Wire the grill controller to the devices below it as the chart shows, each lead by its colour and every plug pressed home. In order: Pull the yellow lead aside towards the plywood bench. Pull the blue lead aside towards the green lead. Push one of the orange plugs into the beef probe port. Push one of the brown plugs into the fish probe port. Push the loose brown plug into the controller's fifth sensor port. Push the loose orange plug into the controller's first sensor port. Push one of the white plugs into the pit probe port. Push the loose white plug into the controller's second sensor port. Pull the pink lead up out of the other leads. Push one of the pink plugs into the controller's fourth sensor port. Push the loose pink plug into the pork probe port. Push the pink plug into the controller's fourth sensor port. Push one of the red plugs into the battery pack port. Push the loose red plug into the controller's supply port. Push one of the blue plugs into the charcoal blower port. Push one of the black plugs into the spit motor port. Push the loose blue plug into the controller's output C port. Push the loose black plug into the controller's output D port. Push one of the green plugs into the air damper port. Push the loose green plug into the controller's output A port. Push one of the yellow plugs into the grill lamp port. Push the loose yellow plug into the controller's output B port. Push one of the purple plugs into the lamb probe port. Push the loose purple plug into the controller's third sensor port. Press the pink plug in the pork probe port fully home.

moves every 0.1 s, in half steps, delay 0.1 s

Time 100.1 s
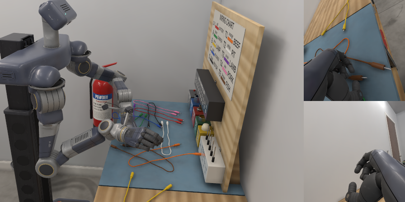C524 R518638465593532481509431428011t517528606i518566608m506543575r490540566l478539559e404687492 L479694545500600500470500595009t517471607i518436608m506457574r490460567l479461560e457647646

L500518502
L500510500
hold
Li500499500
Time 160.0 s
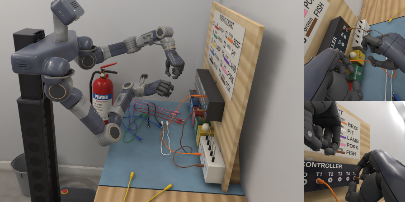C524 R529633565594532485518420443011t518529606i518565608m506544574r490540566l479539560e456672519 L532625593499600502440498580010t518471607i518436608m506457574r490460566l478461559e474601670

R426562435522488504500e385564443 L498592564500468500500e459548554
R437558440522490502500 L500592562500468500500e460544546
R452550451518494502500 L500594562500466500500e458542544
R467536465514496501500 L500596562500462500500
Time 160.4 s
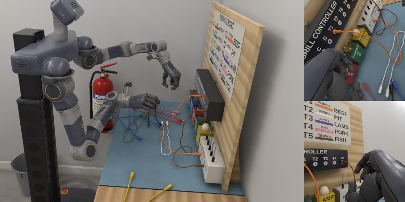C524 R515646553593536498526430434011t518529606i518565608m506544574r490540566l479539560e429684510 L533646607499600502422498562010t518471607i518436608m506457574r490460566l478461559e464611681

R484518482 L502594560500458498500
L505594557500456498500
L508590549500452498500e477536512
R498500498 L508580541500450498500e488532503
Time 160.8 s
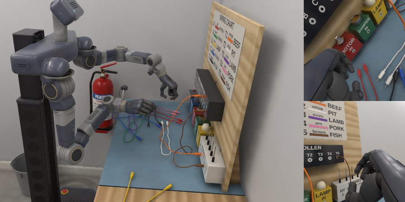C524 R513648551593536500526432432011t518529606i518565608m506544574r490540566l479539560e421686511 L534664619499600501407499537010t518471607i518436608m506457574r490460566l478461559e458619686

L507562529500456498500e496528498
L506548519500464498500e505524492
L507536511502476498500
L508528505502486500500
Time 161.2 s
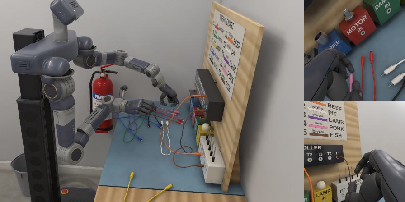C524 R513648551593536500526432432011t518529606i518565608m506544574r490540566l479539560e420686511 L536678625500600500400500507010t518471607i518436608m506457574r490460566l478461559e456625686

hold
L498502498
hold
hold
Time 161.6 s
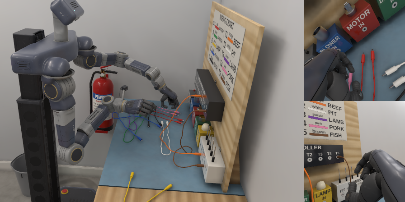C524 R513648551593536500526432432011t518529606i518565608m506544574r490540566l479539560e421686511 L537681625500600500400500503010t518471607i518436608m506457574r490460566l478461559e457627685

L497502488500508500500
L496506474500516500500
L495510465498524498500
L494512461498530498500
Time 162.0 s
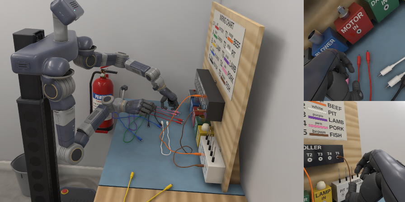C524 R513648551593536500526432432011t518529606i518565608m506544574r490540566l479539560e421686511 L536682622500600500401500512010t518471607i518436608m506457574r490460566l478461559e458628684

L493514463500534500500e509496495
L495516465500536500500
L497516472500536498500
L496520476498532500500
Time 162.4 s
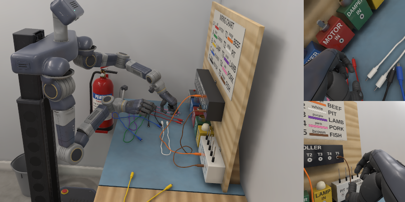C524 R513648551593536500526432432011t518529606i518565608m506544574r490540566l479539560e421686511 L536686614500600500407500537010t518471607i518436608m506457574r490460566l478461559e459628683

L496532480500522500500
L496544482500510500500
L495540487e503520490
L497530494e501514494
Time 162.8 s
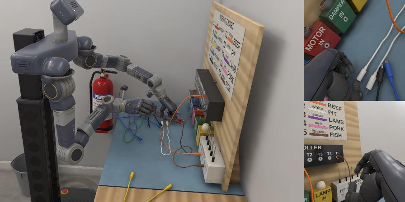C524 R513648551593537500526432432011t518529606i518565608m506544574r490540566l479539560e421686511 L535694610500600500413500549010t518471607i518436608m506457574r490460566l478461559e460632681

L498520498e500510496
L498512498
L498506500
hold
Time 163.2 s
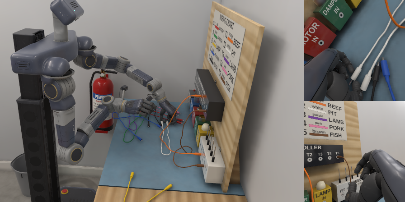C524 R513648551593537500526432432011t518529606i518565608m506544574r490540566l479539560e421686511 L535698610500600500413500549010t518471607i518436607m506457574r490460566l478461559e460635680

L498500500
Lt500496500i500504501
Lt500495500
Li500505500
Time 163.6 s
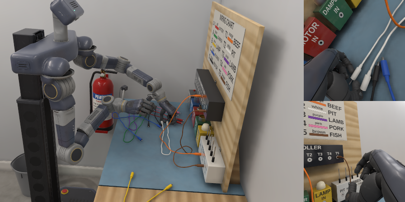C524 R513648551593536500526432432011t518529606i518565608m506544574r490540566l479539560e421686511 L535698610500600500413500549005t518468607i518438608m506457574r490460566l478461559e460635680

Li501505500
Lt500502500i500501500
Lt501496497i501505497m500499499r500500499l501500499
L496500500500502500500t501489494i502510494m500500497r500500497l501500497
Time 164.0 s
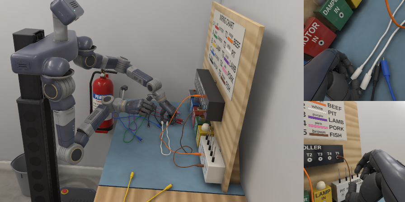C524 R513648551593536500526432432011t518529606i518565608m506544574r490540566l479539560e421686511 L535698610500600500413500549004t518468607i518440608m506457574r490460566l478461559e460635680

L498500500t502485492i503514492
Lm500500497r500500497l501500497
L498498498t502486493i503513493m501500497r500500497l501499497
Lm501500497
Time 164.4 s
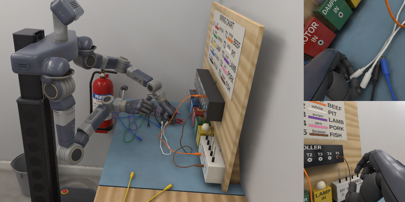C524 R513648551593536500526432432011t518529606i518565608m506544574r490540566l479539560e421686511 L535698610500600500413500550000t518464604i519443606m506457570r490460562l479461556e460635680

Li503514493m500500497r500500497l500500498
Lm500500497l500500498
Li503514492m500500497r500499497
hold
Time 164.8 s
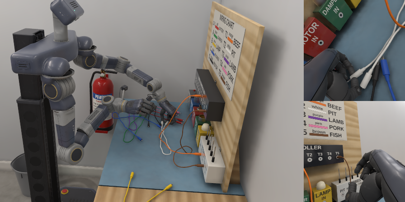C524 R513648551593536500526432432011t518529606i518565608m506544574r490540566l479539560e421686511 L535698610500600499413500550000t518463605i519443607m507457566r490460559l479460553e460635680

Lm500499498l500499499
L498494498
L496482498m500499499r499499499l500499499
L495468493
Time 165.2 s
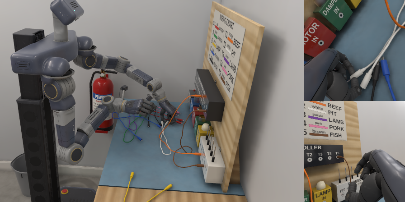C524 R513648551593536500526432432011t518529606i518565608m506544574r490540566l479539560e421686511 L535697610500600500413500550000t518463605i519443607m507456563r490459557l479459552e460634681

L495452489500504500500
L494440479502512500500m500499499r500498499l500499499e516464499
L495430463502520500500e525458492
L497426447500524502500e534460481
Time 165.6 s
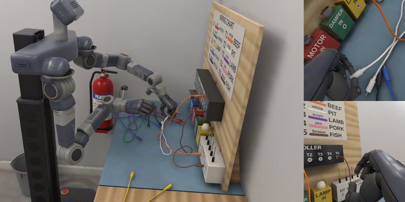C524 R513648551593536500526432432011t518529606i518565608m506544574r490540566l479539560e421686511 L534686606500600500417500555000t518463605i519443607m507455563r490457556l478458551e461629681

L496426431500526502500e543464468
L497430419502528500500e548466458
L498438411502528500500e551470449
L499446407500528502500e550474442
